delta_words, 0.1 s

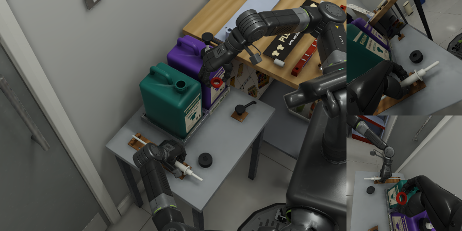R 48 1075 837, -1 100 0, -97 -1 -22, 35, tips 15 21 125, 24 72 125, 7 71 125, -10 41 65, -22 39 58. L -103 1360 695, 0 100 0, -61 0 -80, 17, tips 15 -30 124, 24 -62 125, 6 -62 125, -10 -40 59, -21 -40 54. Base. Camera 1397, -7 83 55, 100 8 0

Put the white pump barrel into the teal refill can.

R left 37 down 3 away 13 tipaway 0 close 2t500502500i500499500m500499500r500500499l500500500 L left 2 up 33 away 1 tipaway 1 ccw 1 tipright 1 close 15t501486496i499509497m500508497r500499498l500499498 B500500500
